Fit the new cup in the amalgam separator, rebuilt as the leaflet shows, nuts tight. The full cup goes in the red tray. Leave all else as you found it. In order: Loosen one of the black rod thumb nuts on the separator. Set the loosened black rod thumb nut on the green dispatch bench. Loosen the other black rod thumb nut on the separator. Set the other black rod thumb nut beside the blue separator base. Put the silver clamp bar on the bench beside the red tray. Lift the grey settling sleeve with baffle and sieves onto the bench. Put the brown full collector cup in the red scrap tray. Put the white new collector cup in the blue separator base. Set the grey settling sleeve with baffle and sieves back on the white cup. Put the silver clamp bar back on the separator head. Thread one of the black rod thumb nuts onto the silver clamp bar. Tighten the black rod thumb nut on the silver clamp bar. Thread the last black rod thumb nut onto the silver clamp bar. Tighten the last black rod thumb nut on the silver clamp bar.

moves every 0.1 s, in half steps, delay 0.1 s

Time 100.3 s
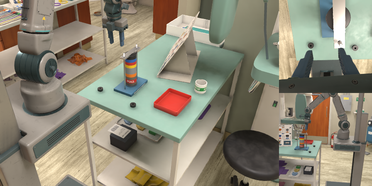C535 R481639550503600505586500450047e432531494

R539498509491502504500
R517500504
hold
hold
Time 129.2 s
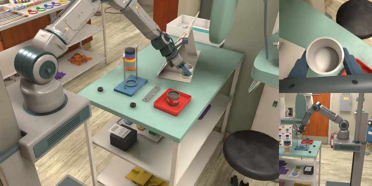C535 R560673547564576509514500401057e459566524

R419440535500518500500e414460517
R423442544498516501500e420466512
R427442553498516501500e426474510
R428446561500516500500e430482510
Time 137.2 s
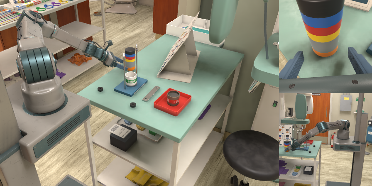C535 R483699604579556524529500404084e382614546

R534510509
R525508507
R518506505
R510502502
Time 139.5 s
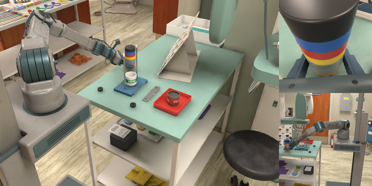C535 R492698606580556523528500404059e390614548

R487482469500520500500e494470496
R481476456500528500500e494464496
R473468442500538500500e491456493
R466464430500546500500e490452491
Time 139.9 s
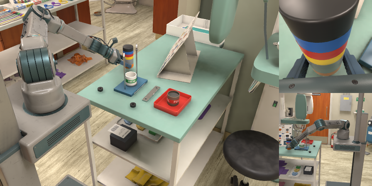C535 R488694597582556508509500400059e388606547

R463460424500550500500e492452491
R461458423499550498500e493454490
R461458423499550498500e499460492
R462460423500550500500e501462491
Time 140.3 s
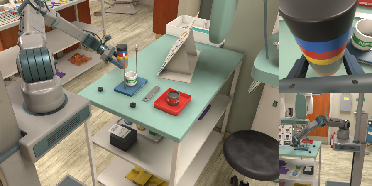C535 R480685581580556479474500403059e386597545

R475466426500544500500
R490474432498536501500
R519486442498524501500
R544498451500514500500
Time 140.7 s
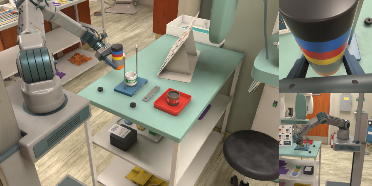C535 R478680567572556459450500413059e388591544

R554504457
R550506465
R544504470
R539500474
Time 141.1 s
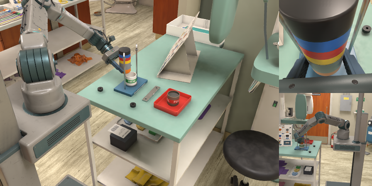C535 R489682560571556457448500415059e393592546

R531498480
R520498487
R510498493
hold
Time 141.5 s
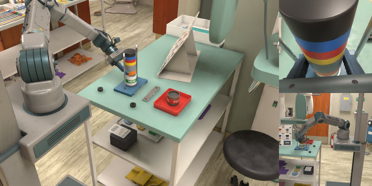C535 R494682557571556457448500414059e396592546

hold
R500498500
hold
R502502499
R502506499
R500510500
R500510500
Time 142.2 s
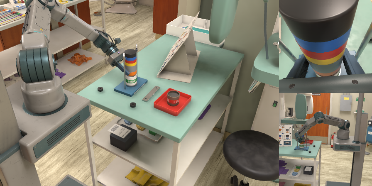C535 R494683557571556457448500414059e396593547

R500510500
R500510500
R498508501
R498506501
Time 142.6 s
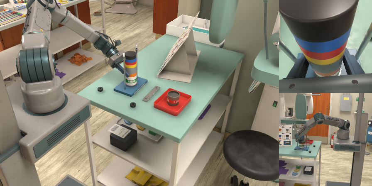C535 R494685557571556457448500415059e396595547

R500504500
R500504500500500500500
hold
hold
R500500500
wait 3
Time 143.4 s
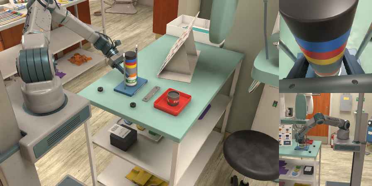C535 R494685557571556457448500414059e396595547

R500498500
hold
hold
hold
R500500500500500500514
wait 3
R498500501
R490500507
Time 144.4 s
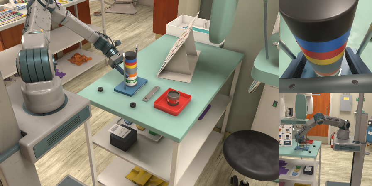C535 R494685557571556457448500414073e396595547

R478498514
R458490524
R444482533
R441480530502498504500
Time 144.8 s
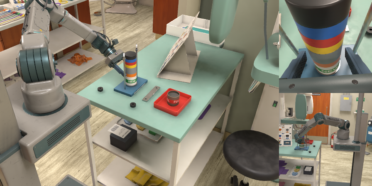C535 R488684561571556457448500414073e392594546

R443482518506494508500
R440482491511486521500
R436480467517478534475
R446480445519472540500
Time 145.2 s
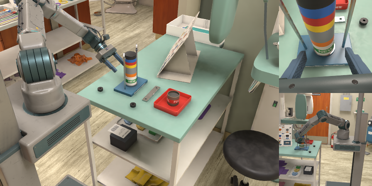C535 R475680562567566466455500411072e387578538

R464482431517470539500
R487482419511468536500
R507482410508466534500
R522484404506468528500
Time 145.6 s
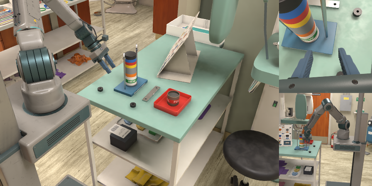C535 R469676547552585487477500403048e398552524

R527486406504470524500
R532486408503470523500
R536486413500470520500
R537492430498472516500
